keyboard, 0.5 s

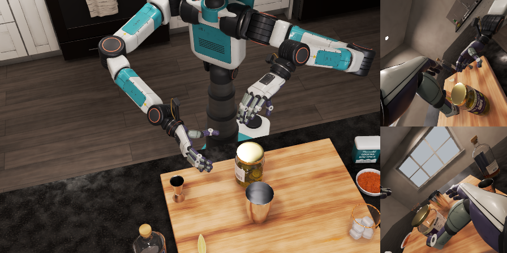R 11 1206 992, 97 18 -17, -18 0 -98, 93, tips 15 -18 118, 21 111 114, 4 113 118, -13 113 115, -28 109 93. L 138 1100 1032, -15 91 -39, 80 35 49, 93, tips 15 10 122, 22 -104 119, 4 -105 123, -13 -106 120, -28 -101 98. Camera 1380, -4 74 67, 100 5 0

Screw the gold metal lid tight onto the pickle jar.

R> d2 s1 L> d2
